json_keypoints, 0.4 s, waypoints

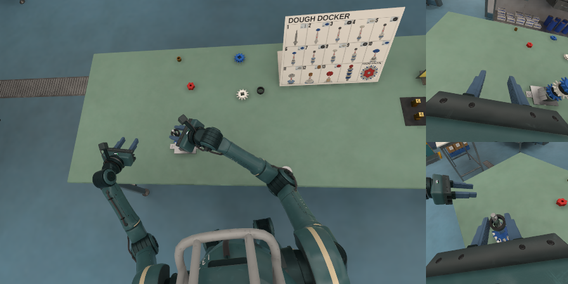R 567 112 183, 50 65 -57, 79 -61 0, 33. L 608 317 128, 79 -28 -55, -35 -94 -1, 48. Base. Camera 184 -68 1074, 33 5 -94, -23 -97 -13
{"right": {"points": [506.6, 33.8, 251.3, 545.9, 128.0, 182.9, 587.6, 95.7, 182.7]}, "left": {"points": [513.2, 351.4, 194.1, 595.7, 285.4, 127.8, 619.4, 349.4, 128.8]}, "base": [0.0, 0.0, 0.000]}

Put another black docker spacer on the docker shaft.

{"right": {"points": [505.8, 34.4, 199.8, 557.9, 118.7, 131.3, 574.0, 106.2, 131.2]}, "left": {"points": [513.2, 351.5, 194.1, 595.7, 285.5, 127.8, 619.4, 349.4, 128.8]}, "base": [-0.2, -0.1, 0.000]}
